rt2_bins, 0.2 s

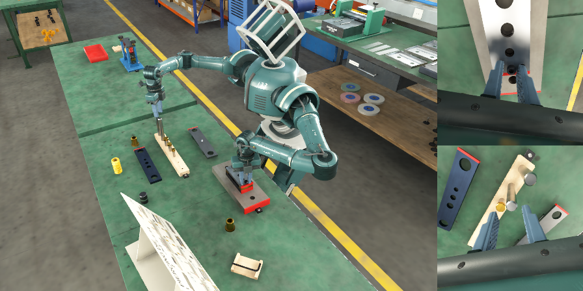R 495 -276 192, 0 0 -100, -70 -71 0, 36. L 316 255 87, 0 0 -100, -95 32 0, 21. Base. Camera 860 1150 1067, -34 -72 -61, -89 46 -4

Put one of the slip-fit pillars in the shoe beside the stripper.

0 128 128 128 128 128 128 172 128 128 128 129 128 151 251 128 128 128
